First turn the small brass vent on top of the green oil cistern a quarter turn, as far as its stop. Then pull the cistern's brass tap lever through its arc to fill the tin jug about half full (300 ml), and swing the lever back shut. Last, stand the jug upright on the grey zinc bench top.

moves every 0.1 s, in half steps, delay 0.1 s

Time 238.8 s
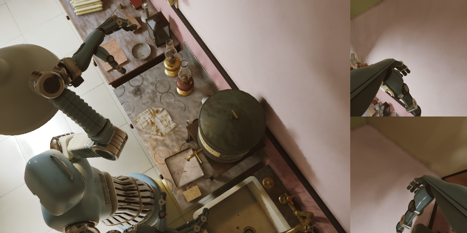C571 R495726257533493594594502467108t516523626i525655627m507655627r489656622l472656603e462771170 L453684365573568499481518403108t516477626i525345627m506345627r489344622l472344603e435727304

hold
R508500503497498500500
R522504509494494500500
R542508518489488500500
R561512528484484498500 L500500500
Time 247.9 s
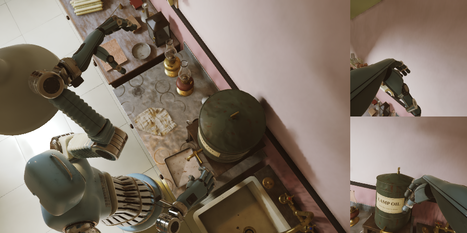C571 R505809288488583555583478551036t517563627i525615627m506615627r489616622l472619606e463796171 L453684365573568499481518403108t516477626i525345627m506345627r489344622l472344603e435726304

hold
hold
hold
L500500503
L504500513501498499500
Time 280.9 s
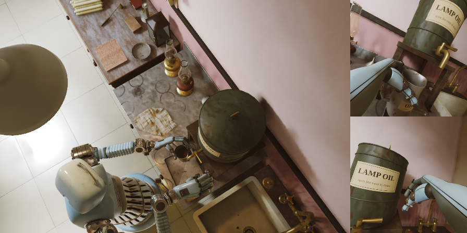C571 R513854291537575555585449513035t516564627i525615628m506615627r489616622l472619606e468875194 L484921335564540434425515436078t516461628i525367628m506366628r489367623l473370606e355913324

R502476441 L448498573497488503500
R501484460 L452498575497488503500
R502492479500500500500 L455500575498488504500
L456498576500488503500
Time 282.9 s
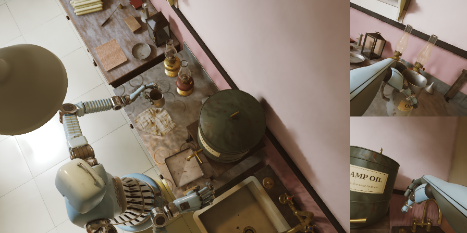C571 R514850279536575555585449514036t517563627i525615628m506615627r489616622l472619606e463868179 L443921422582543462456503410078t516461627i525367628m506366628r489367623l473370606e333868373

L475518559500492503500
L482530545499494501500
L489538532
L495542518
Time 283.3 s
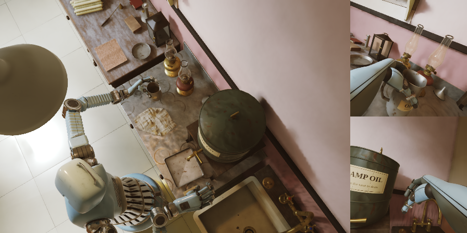C571 R514850279536575555585449514036t517563627i525615628m506615627r489616622l472619606e463868179 L439926434583544465461502408078t516461627i525367628m506366628r489367623l473370606e339864378

L497536508
L499526501
L499518501
L499516499
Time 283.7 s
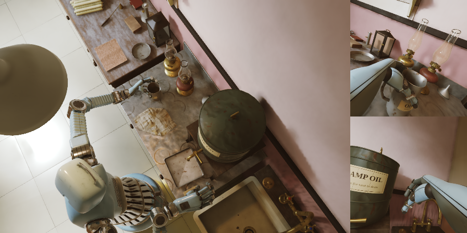C571 R514850279536575555585449514036t517563627i525615628m506615627r489616622l472619606e463868179 L438934436583544465461502408078t516461627i525367628m506366628r489367623l473370606e345868379

hold
L499502499500500503500
hold
hold
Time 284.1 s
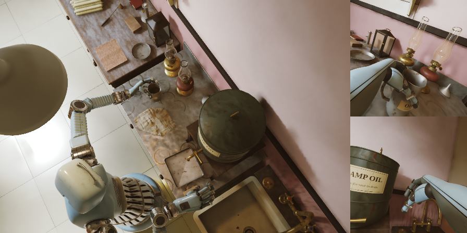C571 R514850278536575555585449514036t517563627i525615628m506615627r489616622l472619606e463868179 L439935436583545466461502408078t516461627i525367628m506366628r489367623l473370606e346870379

L500504500t500490501i499513500m500507500r500502500
Lt500497500i500504500m500503500r500501500
Lt500501500i500499500m500499500r500499500l500499500
Lt500503500i500497500m500497500r500497500l500496500
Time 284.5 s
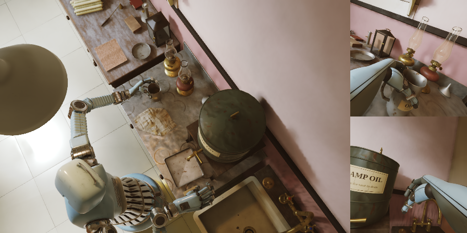C571 R514850278536575555585449514036t517563627i525615628m506615627r489616622l472619606e463868179 L439935436583545466461502408080t516462627i525366628m507366628r489366623l473370606e346870379

Lt499504501i500495500m500495500r500495500l500495500
L497502500t499514498i500480499m500479499r500484500l500480500
Lt500515498r500480500l500480498
Lt500511498i500486499m500486499l500484496
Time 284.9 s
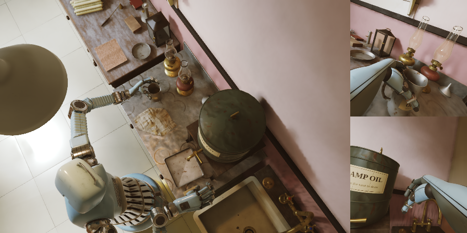C571 R514850279536575555585449514036t517563627i525615628m506615627r489616622l472619606e463869179 L438936436582545466461501408102t516471627i525353628m507352628r489355623l472354607e346870379

Lt500503500m500497500r500493499l501498500
Ll500499499
Ll500499499
Li500501500
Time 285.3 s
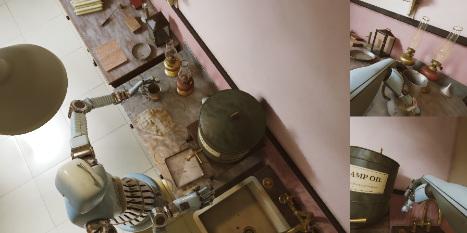C571 R514850279536575555585449514036t517563627i525615628m506615627r489616622l472619606e463868179 L438936436582545466461501408108t516477627i525344627m507345627r489344622l473346605e345870379

Ll500499499
hold
hold
Ll500500501
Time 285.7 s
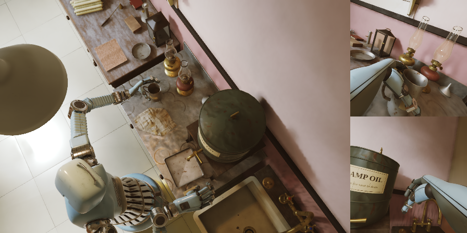C571 R514850279536575555585449514036t517563627i525615628m506615627r489616622l472619606e463868179 L438936436582545466461501408108t516477626i525345627m507345627r489344622l472345603e345870379

Ll500499500
L491498505
L478496512
L465494519
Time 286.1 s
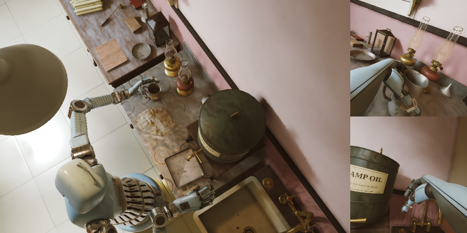C571 R514850279536575555585449514036t517563627i525615628m506615627r489616622l472619606e463868179 L437935437582545466461501408108t516477626i525345627m507345627r489344622l472344603e345869379

L454490524
L445480529
L440472532
L450464528
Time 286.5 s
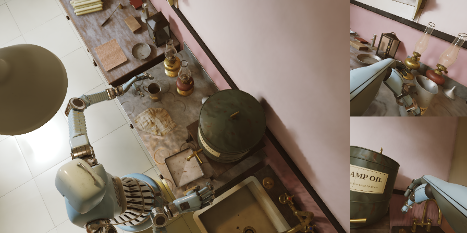C571 R514850279536575555585449514036t517563627i525615628m506615627r489616622l472619606e463868179 L426932443582545466461501408108t516477626i525345627m507345627r489344622l472344603e344865380

L464460520
L477464513
L484474507
L493486504
